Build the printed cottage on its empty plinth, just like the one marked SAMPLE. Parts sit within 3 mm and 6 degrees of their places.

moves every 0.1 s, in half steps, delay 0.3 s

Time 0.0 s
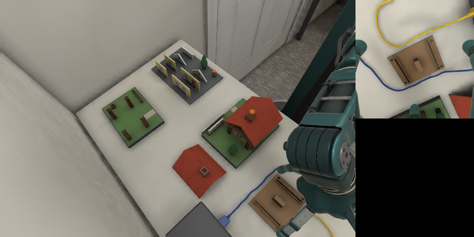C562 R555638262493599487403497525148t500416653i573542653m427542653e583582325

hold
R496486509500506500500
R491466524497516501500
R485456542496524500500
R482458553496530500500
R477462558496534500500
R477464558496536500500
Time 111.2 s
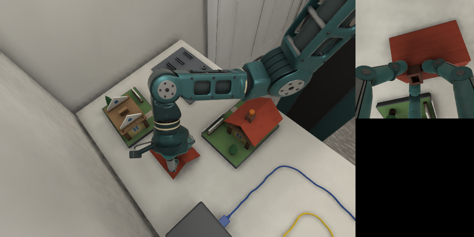C562 R481648297500600500507500600025t500479652i518511653m482511653e547600326

Rt500499500i495497499
R500492500t500508496i489493494m513492494
R500482500t500517490i478487485m525486485
R500478500t500525485i472484477m533481476
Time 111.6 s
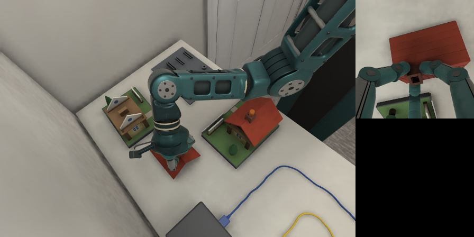C562 R481648297500600500507500600021t500483653i515508653m480511653e547600326

R500482500t500519489i477487483m528483481
R500488500t500519490m529483480
Rt500521488i475486482m532481477
Ri475486482m532481477
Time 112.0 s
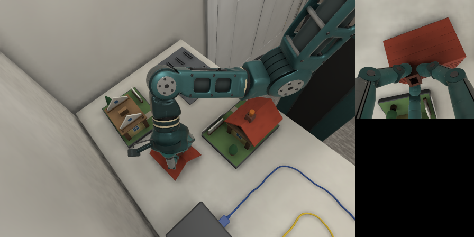C562 R481644297500600500507500600014t500486650i510506650m482510652e546599326

Ri475486482m532481477
R498496499500498500500i475487482m532481477
R491478495503492505500
R479462492508486508500
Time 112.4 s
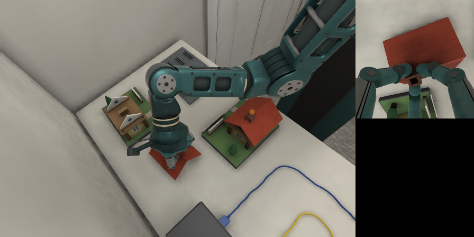C562 R481643297500600500507500600014t500486650i510506650m482510652e546599326

R470460490513478514500
R464470488516474517500i475487482m532480476
R462476488518472517500i476487482m532480476
R464478488518472517500t499520488i476488482m532480476
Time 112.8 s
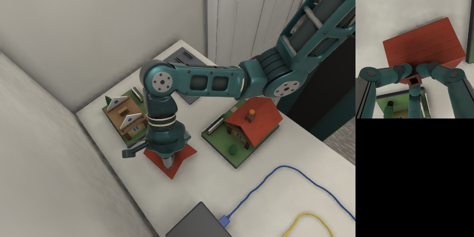C562 R477637296493600505496494600014t500486650i510506650m482510652e542598324

R464480488518472517500t499520488i476488482m532480476
R464480488518472519500t499520488i476488482m532480476
R464480488516472519500t499520488i476488482m532480476
R465480491516472517500t499520489i476488483m532480476
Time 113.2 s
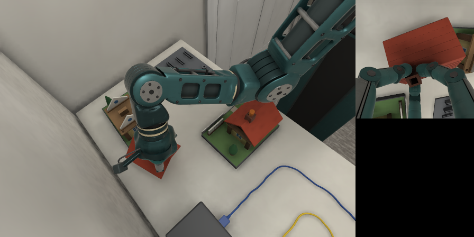C562 R468632293478596516477479595014t500486650i510506650m482510652e537595319

R469480498518472517500t499520489i476488483m532479476
R477480502518472519500t499520489i476488483m532479476
R481480509518472519500t499520489i475489483m532479476
R486480515518472517500t499520488i475489482m532479475
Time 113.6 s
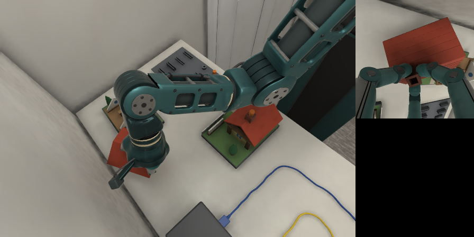C562 R460628292461590521462463585014t500486650i510506650m482510652e534593316

R492480521518472517500t499520488i476489483m532479476
R497480528518472519500t499520488i476489483m532479475
R501480535518472517500t499520488i476489483m532479475
R504482538518472517500t499520488i476489483m532479475
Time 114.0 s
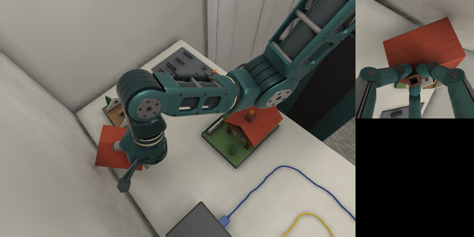C562 R456623295444580522451447569014t500486651i510506650m482510652e536595316

R507482541518472517500t499520488i476489483m532479475
R507482541518472517500t499520488i476490483m532479475
R507480541518472519500t499520488i476490483m532479475
R507482541518472519500t499520488i476490484m532479475
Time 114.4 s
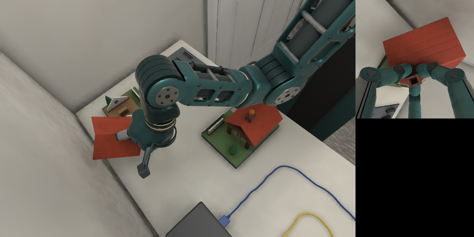C562 R457619303429569518446432549014t500486650i510506650m482510652e543598320

R507484543518472517500t499520488i476490484m532479475
R506486541517474515500t499520488i477490484m532479475
R502500530512480508500t499520488i477490484m532479475
R500512516510486501500t499520488i477491485m532478475
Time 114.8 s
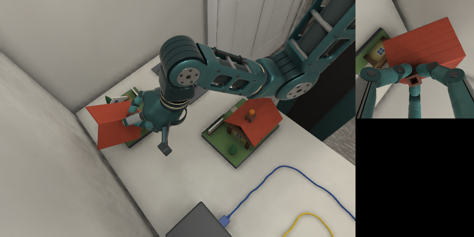C562 R458614312418556509448419528014t500486650i510506650m482510652e552601325

R492498508512488503500t499520488i477491485m532478475
R482478504512488508500t499520488i477491485m532478475
R474476503517482507500t499520488i477491485m532478475
R468484504524476502500t498520488i477491485m531478475
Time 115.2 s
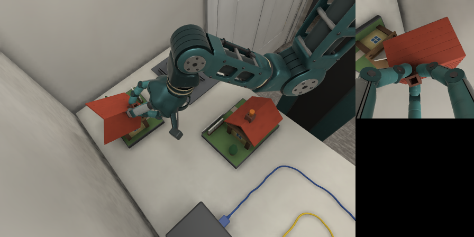C562 R458614317415552503449415513014t500486650i510506650m482510652e554601327

R464488505527474501500t498520488i477491485m531478475
R464490505525474499500t498520488i477491486m532478475
R467492506526474497500t498520488i478492486m531478475
R471492507526476497500t498520488i478492486m531478475
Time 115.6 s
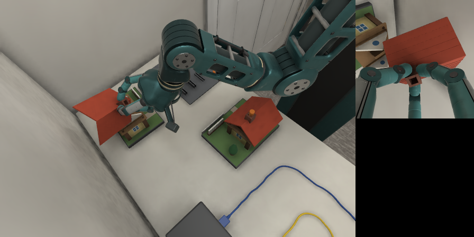C562 R451610317413550497451413491014t500486650i510506650m482510652e548600326

R473492507526476497500t498520488i478492486m531478475
R475492510524476494500t498520488i478492486m531478475
R477494510525476492500t498520488i478492486m531478475
R477494510525476492500t498520489i478492487m531478475
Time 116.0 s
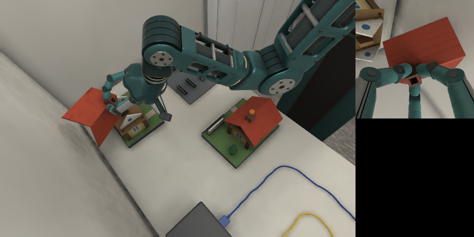C562 R444609318416553490453419465014t500486650i510506650m482510652e540597326

R478494511525474490500t498520488i478493487m531478475
R482492514524476488500t498520488i479493487m531478475
R483492516524476488500t498520488i479493487m531478475
R485492517524476488500t498520488i479493487m531478474
